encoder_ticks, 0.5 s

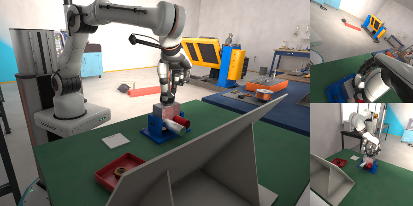R joints 8 29 68 -6 119 -151, 622 43 162, -1 0 -100, -22 97 0, 47, tips 21 32 176, 34 100 178, 8 101 178, -14 57 87, -30 57 79. Torso joints 395. Camera 927 -580 381, -47 81 -34, 86 51 3
2134,2377,2823,1980,3402,331,47,21,32,176,34,100,178,8,101,178,-14,57,87,-30,57,79,395

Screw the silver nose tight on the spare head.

2152,2167,3114,2236,2908,911,32,24,65,167,32,84,174,8,83,172,-14,58,81,-30,59,73,395
